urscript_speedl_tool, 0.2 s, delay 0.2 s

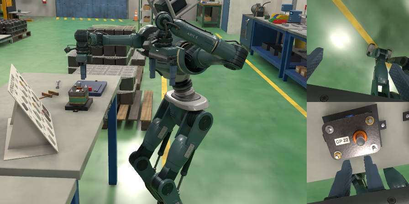R -347 462 1694, -1 100 0, 1 0 100, 22. L 42 329 1208, 1 100 -1, -58 1 81, 110. Base. Camera 623, 1 33 94, 100 -3 0

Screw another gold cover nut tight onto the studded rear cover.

speedl(in_tool([-0.069, 0.252, 0.074, 0.00, 0.01, -1.38]), a=5) # right
rq_move(204) # right
speedl(in_tool([0.000, 0.000, 0.000, 0.00, 0.00, 0.00]), a=5) # left
rq_move(0) # left
set_base([0.000, 0.000, 0.00])
